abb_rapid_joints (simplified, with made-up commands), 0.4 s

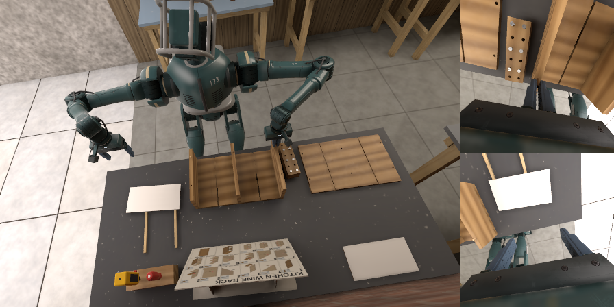R joints 123 78 -96 112 -72 111 38, 356 -374 279, 0 1 -100, -1 -100 -1, 89. L joints 118 73 -113 127 -81 88 53, 350 293 160, 0 0 -100, 1 -100 0, 6. Torso joints 353. Base. Camera 888 86 1105, -49 -1 -87, 14 99 -8
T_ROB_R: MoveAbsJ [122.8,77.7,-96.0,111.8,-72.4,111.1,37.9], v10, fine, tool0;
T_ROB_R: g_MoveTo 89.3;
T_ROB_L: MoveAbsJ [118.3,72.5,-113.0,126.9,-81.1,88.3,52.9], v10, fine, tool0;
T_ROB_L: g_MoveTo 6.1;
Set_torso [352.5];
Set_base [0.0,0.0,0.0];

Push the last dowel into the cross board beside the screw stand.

T_ROB_L: MoveAbsJ [117.7,72.6,-113.4,127.1,-81.7,87.7,53.0], v10, fine, tool0;
T_ROB_L: g_MoveTo 0.0;
Set_base [0.0,-0.2,0.0];
